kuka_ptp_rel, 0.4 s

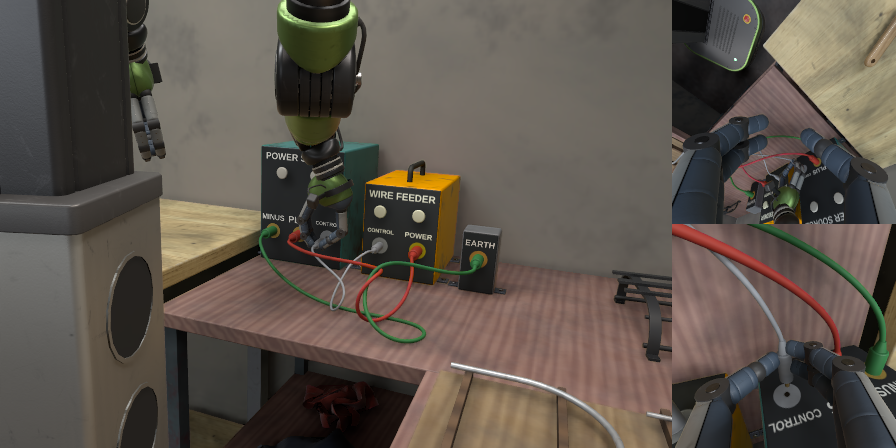R joints -6 26 57 -26 -87 -61, 636 -186 928, 20 20 -96, 28 93 26, 6, tips 0 -12 144, 12 10 146, -12 12 146. L joints -23 -5 128 -21 -86 -136, 455 84 1123, 9 -19 -98, 92 39 1, 33, tips 0 26 145, 12 -24 147, -12 -24 147. Torso joints 823. Base. Camera -425 -260 1219, 97 4 -23, 5 -100 4

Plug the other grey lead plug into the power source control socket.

R: PTP_REL {A1 0.78, A2 3.28, A3 -4.79, A4 0.80, A5 -0.34, A6 0.02}
R: GRIP(0.0)
L: GRIP(32.8)
